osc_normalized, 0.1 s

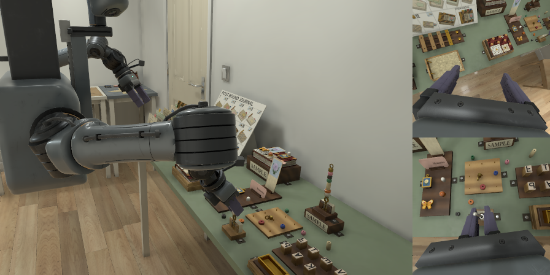R 477 -225 77, 58 7 -81, 12 -99 0, 16. L 369 386 279, 48 -33 -81, -50 -86 5, 94. Base. Camera 35 -955 572, 40 86 -31, 91 -42 2

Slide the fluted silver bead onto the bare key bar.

[0.000, 0.000, 0.000, 0.000, 0.000, 0.000, 0.42, 0.000, 0.000, 0.000, 0.000, 0.000, 0.000, -1.00, 0.000, 0.000, 0.000]
